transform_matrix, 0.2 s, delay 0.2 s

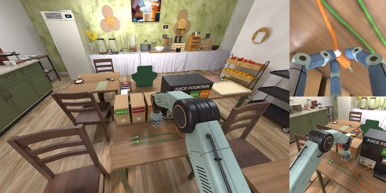R 572 98 871, -3 -2 -100, -40 92 -1, 11, tips 0 -12 144, 16 12 147, -9 -1 142. Base. Camera 64 206 1496, 83 -3 -56, -4 -100 0
matrix: -0.917 -0.399 -0.029 0.572 -0.398 0.917 -0.024 0.098 0.036 -0.010 -0.999 0.871; gripper: 0.011; thumb: 0.000 -0.012 0.144; index: 0.016 0.012 0.147; middle: -0.009 -0.001 0.142
base: 0.000 0.000 0.000

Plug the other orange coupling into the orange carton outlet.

matrix: -0.999 0.030 0.017 0.575 0.028 0.991 -0.128 0.093 -0.021 -0.127 -0.992 0.877; gripper: 0.000; thumb: 0.000 -0.001 0.138; index: -0.007 -0.004 0.133; middle: 0.005 -0.003 0.134
